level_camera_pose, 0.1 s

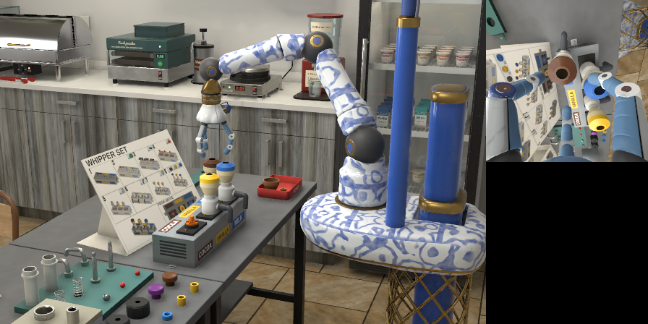R -99 579 2091, -1 100 0, 46 1 -89, 75, tips 0 -47 147, 39 23 147, -39 22 147. Base. Camera 818, 0 28 96, 100 0 0
R475645773499600500546501411075t500500500i500500500m500500500 B500500500

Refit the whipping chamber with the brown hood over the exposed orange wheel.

R476646777499600500545501410075i501501500m499500500
